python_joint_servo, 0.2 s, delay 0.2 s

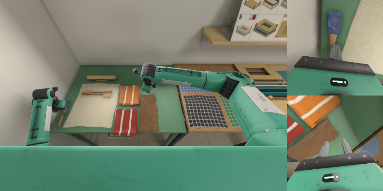R joints 68 22 -87 101 51 -90 13, 583 -40 933, 30 -8 -95, 86 -40 31, 44. L joints 4 31 15 93 24 -101 -13, 476 561 807, 3 9 -99, 0 -100 -9, 0. Torso joints 725. Base. Head 0 55. Camera 127 2 1505, 57 0 -82, 0 -100 0
right.servo_j([1.193, 0.386, -1.514, 1.757, 0.890, -1.568, 0.224])
right.gripper.move(0.044)
left.servo_j([0.067, 0.535, 0.259, 1.621, 0.422, -1.756, -0.226])
left.gripper.move(0.000)
torso.move(0.725)
base.move(0.000, 0.000, 0.000)
head.move(0.000, 0.961)

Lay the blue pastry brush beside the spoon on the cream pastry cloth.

left.servo_j([0.067, 0.535, 0.259, 1.620, 0.423, -1.756, -0.226])
left.gripper.move(0.031)
